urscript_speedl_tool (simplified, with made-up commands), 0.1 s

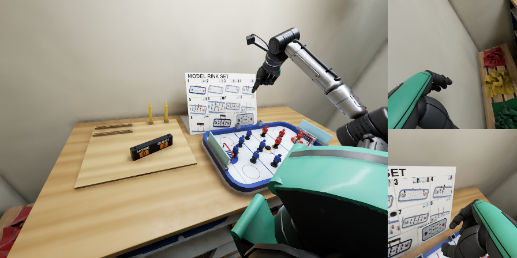R 291 187 631, -13 98 13, 55 -4 83, 16, tips 15 25 125, 15 69 125, 7 43 74, -10 40 66, -21 39 60. L -504 206 -245, 0 100 0, 71 0 -70, 96, tips 15 12 123, 21 -106 124, 4 -106 125, -13 -107 122, -28 -104 102. Base. Head -46 29. Camera 439, 6 56 83, 99 -10 0

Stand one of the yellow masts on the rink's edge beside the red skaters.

right: speedl(in_tool([0.250, -0.102, 0.038, 0.07, -0.08, -0.60]), a=5)
right: rq_move(213)
right: set_thumb([0.000, 0.000, 0.000])
right: set_index([0.000, 0.000, 0.000])
right: set_middle([0.000, 0.000, 0.000])
right: set_ring([0.000, 0.000, 0.000])
right: set_little([0.000, 0.000, 0.000])
left: speedl(in_tool([0.000, 0.000, 0.000, 0.00, 0.00, 0.00]), a=5)
left: rq_move(0)
left: set_thumb([0.000, 0.000, 0.000])
left: set_index([0.000, 0.000, 0.000])
left: set_middle([0.000, 0.000, 0.000])
left: set_ring([0.000, 0.000, 0.000])
left: set_little([0.000, 0.000, 0.000])
set_base([0.000, 0.000, 0.00])
set_head([0.00, 0.00])
